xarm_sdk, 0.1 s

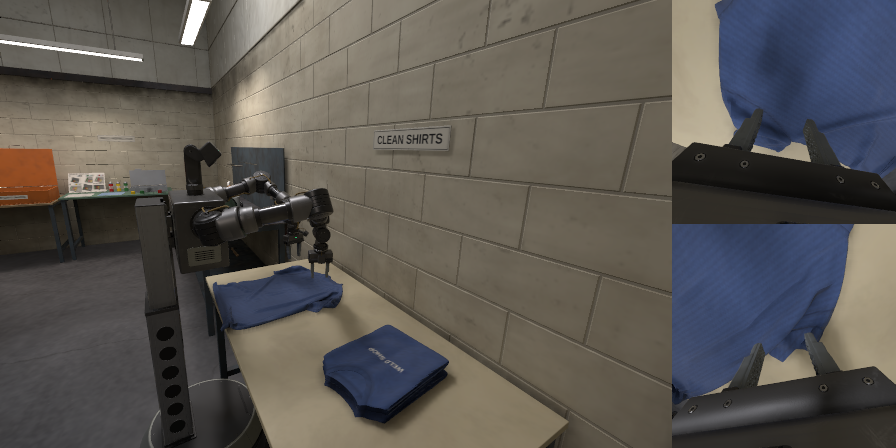R 537 -169 140, -1 7 -100, 95 -32 -3, 57. L 535 134 141, 0 -7 -100, -95 -30 2, 57. Base. Camera -84 -1366 722, 49 84 -24, 86 -50 2
right.set_servo_cartesian([536.8, -169.2, 139.8, -178.4, -3.5, 71.5])
right.set_gripper_position(439)
left.set_servo_cartesian([535.0, 134.2, 141.2, 178.7, -3.6, -72.5])
left.set_gripper_position(443)
base.move(0.0, 0.0, 0.0)

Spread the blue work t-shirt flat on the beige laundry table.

right.set_servo_cartesian([581.2, -161.3, 126.6, -179.1, -2.6, 71.3])
left.set_servo_cartesian([579.7, 137.1, 128.1, 179.4, -2.3, -72.5])
base.move(0.1, 0.0, 0.0)
